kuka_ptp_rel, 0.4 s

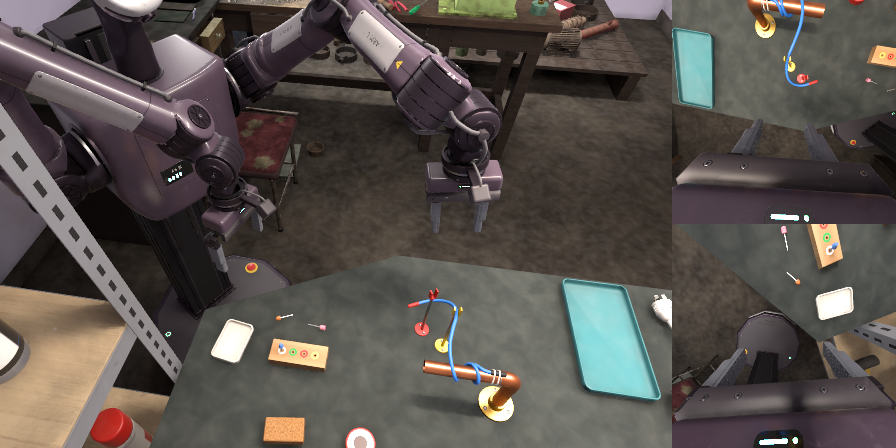R joints 165 4 -128 133 -23 40 -160, 303 -29 946, 3 -5 -100, 26 -96 6, 110. L joints 133 13 -138 59 -77 48 -105, 628 210 1058, 13 2 -99, -78 -61 -11, 60. Torso joints 619. Camera 797 -286 1621, -44 48 -76, 74 67 0

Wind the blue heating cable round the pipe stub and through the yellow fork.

END
